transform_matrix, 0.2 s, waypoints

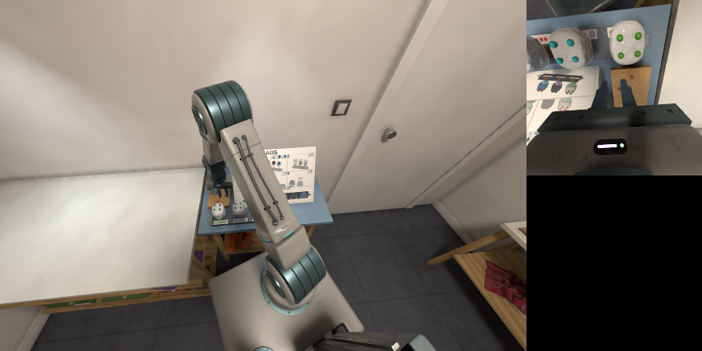R 510 70 123, 0 0 -100, 36 93 0, 22. Camera -6 116 816, 59 -29 -75, -44 -90 0
matrix: -0.934 0.357 -0.003 0.510 0.357 0.934 0.001 0.070 0.004 0.000 -1.000 0.123; gripper: 0.022

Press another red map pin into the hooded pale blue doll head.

matrix: -0.935 0.354 0.002 0.548 0.354 0.935 0.000 0.105 -0.002 0.001 -1.000 0.066
